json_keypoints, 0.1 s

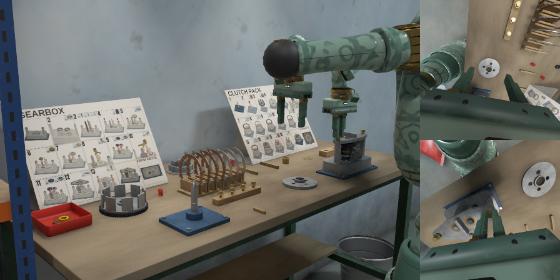R 370 18 144, -1 1 -100, 24 97 1, 12. L 377 267 217, 1 0 -100, 100 -2 1, 67. Base. Camera -477 1364 466, 72 -65 -22, -67 -74 0
{"right": {"points": [371.9, 17.0, 264.1, 366.6, 2.7, 144.0, 374.2, 33.7, 144.2]}, "left": {"points": [376.2, 267.0, 337.0, 420.6, 266.5, 217.3, 333.4, 267.9, 216.7]}, "base": [0.0, 0.0, 0.000]}

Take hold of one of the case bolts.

{"right": {"points": [370.9, 18.5, 263.6, 363.8, -3.1, 143.5, 374.9, 42.4, 143.8]}, "left": {"points": [375.9, 267.2, 337.1, 420.3, 266.7, 217.4, 333.1, 268.2, 216.8]}}
